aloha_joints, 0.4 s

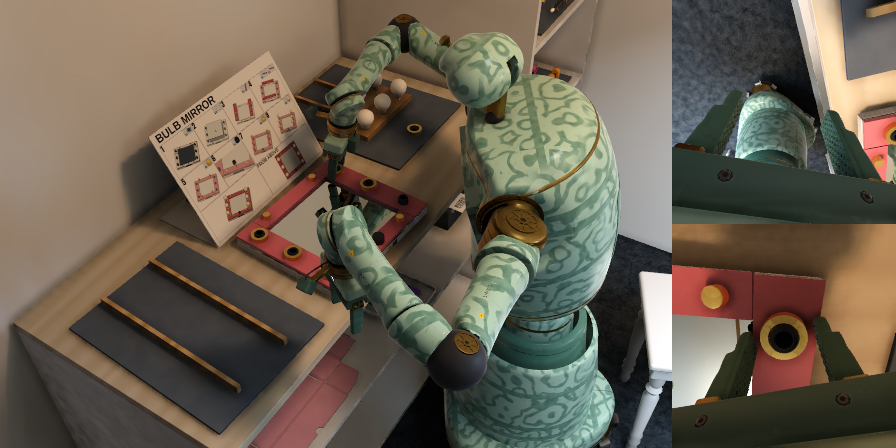R joints 112 56 -98 124 -131 102 54, 488 -239 828, 15 -5 -99, -28 -96 0, 52. L joints 121 73 -87 127 147 -125 -52, 425 315 929, 1 0 -100, 49 -87 1, 72. Torso joints 171. Base. Camera 322 1254 2029, 9 -73 -68, -100 -7 -5
[2.113, 1.276, -1.514, 2.222, 2.558, -2.173, -0.901, 0.65, 1.947, 0.982, -1.713, 2.173, -2.286, 1.772, 0.935, 0.48, 0.171, 0.000, 0.000, 0.000]

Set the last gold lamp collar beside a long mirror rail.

[2.113, 1.276, -1.514, 2.222, 2.558, -2.173, -0.901, 0.65, 2.064, 0.965, -1.649, 2.078, -2.093, 1.919, 0.772, 0.48, 0.171, 0.000, 0.000, 0.000]
